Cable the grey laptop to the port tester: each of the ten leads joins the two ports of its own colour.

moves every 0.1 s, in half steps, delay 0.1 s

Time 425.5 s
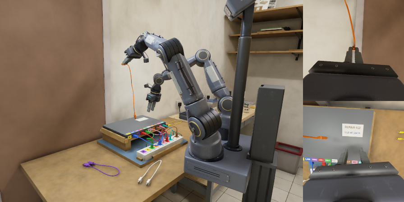C512 R501587576479597515557500582036e584495566 L458506563437559550438500422008e522490462

hold
hold
hold
L506516467498496496500
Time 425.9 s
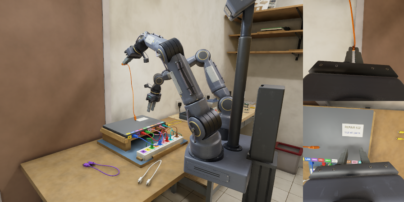C512 R501587576479597515557500582036e584495566 L458506563437559550438500422008e522490462

L509536435497492492500
L511548406497490489500
L513558392494490486500
L513564386492488485500
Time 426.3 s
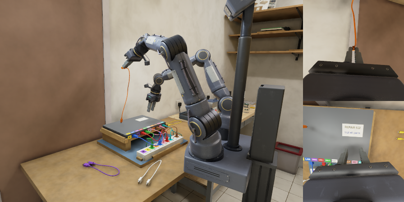C512 R501587576479597515557500582036e584495566 L459513551437563546441502419008e525487452

L513566386492488485500
L515568391491488483500
L515572393490486482500
L512578393490484482500
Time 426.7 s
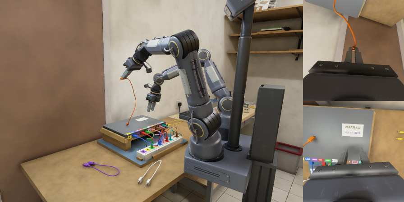C512 R501587576479597515557500582036e584495566 L461528527441572538449503414008e533485435

R498498496500504500500 L512578399491484480500
R478498477500522500500 L512582402489482479500
R455498455500544500500 L512588402488482478500
R434498433500562500500 L510592405489482476500
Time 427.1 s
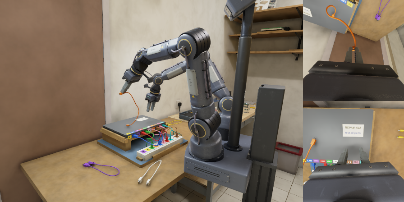C512 R499587574480597516563500578036e581495564 L464546504449582525461503408008e539485427

R421498421500576500500e403538428 L511588409491482478500
R418500415501580501500e398552421 L512574423491484483500
R424500420501576501500 L510552446493490488500
R435498431500566503500 L507532466495494490500
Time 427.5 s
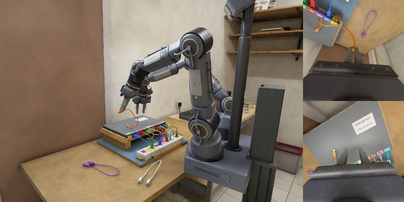C512 R482587559491597524594499535036e561503550 L465564485460591513473502404008e541485425

R452498449500550503500 L505516480497496494500
R472498471499530501500 L504506493
R485498484500516500500
R496498493
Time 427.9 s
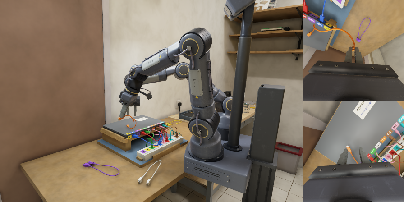C512 R471587547501597526600500497036e547516538 L466570480464593509477500403008e540485425

R501498499499502501500
hold
hold
hold
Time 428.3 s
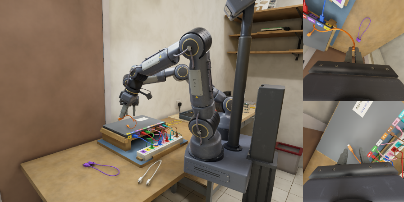C512 R470587546502597525600500494036e546517537 L466570480464593509477500403008e540485425

R503498500
L504498501
L506496503
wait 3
R499512499501486501494
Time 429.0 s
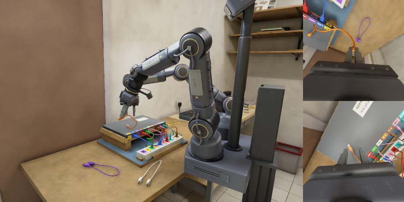C512 R470587546502597525600500494036e546517537 L466570480464593509477500403008e540485425

R494526497501472501500
R493536496500464500500
R490542496500458500500
R490548496500458500500
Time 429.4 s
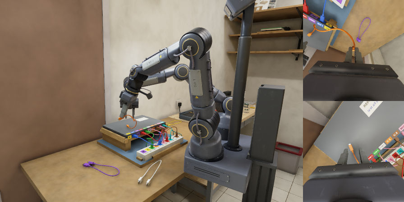C512 R468592545497597526599500511030e546517538 L466569480464593509477500403008e540485425

R491548497500464500500
R496540499500478500500
R500528500
R503516500
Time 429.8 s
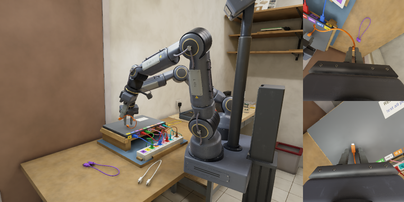C512 R466602544491597524593500536030e545519539 L466570480464593509477500403008e540485425

R503508500499500501470
hold
hold
hold
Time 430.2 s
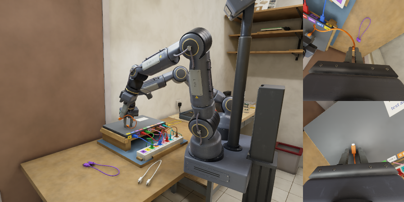C512 R466605544490597524593500537023e544520539 L466570480464593509477500403008e540485425

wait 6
R504498501
hold
hold
hold
R513478512500494500500 L527514517508488486500
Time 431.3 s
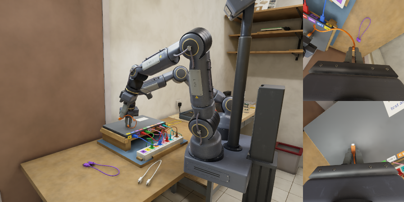C512 R466605544490597524593500536012e545520540 L466570480464593509477500403008e540485425

R525462529500486500500 L555532535516474468500
R544470555500476500500 L577544547521464457500
R560490573500466500500 L587550554524458448500
R569496581500460500500 L590552556524454445500
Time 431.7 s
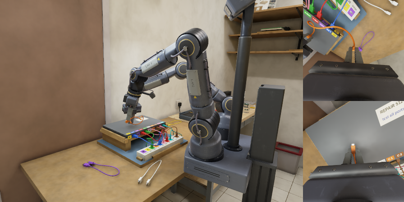C512 R471600551488597523589500546012e550513545 L476576486481597514495513401008e537485427

R568498577500460500500e562466574 L588550555519454447500
R554498562500468500500 L587548551515454446500
R540498545500478500500 L585548550512452443500
R521498522501490499500 L579550550509452443500
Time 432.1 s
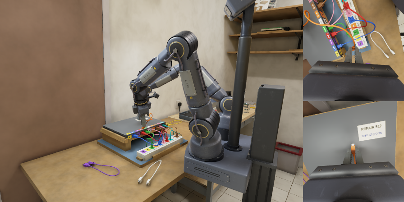C512 R485600567482596519572500569012e564505560 L495587498514595527537520409008e529487433

L575556548507454446500e440524540
L548566539504466460500
R503498500500500500500 L524576530503478476500
L508568521502490489500
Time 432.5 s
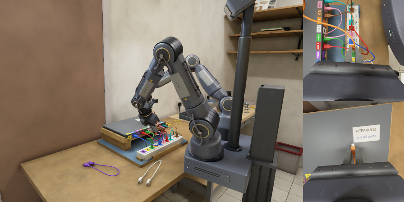C512 R487600570481597518569500572012e566504562 L510600508538583540569503428008e516492441

L499548510
L496530504
L499516501
hold
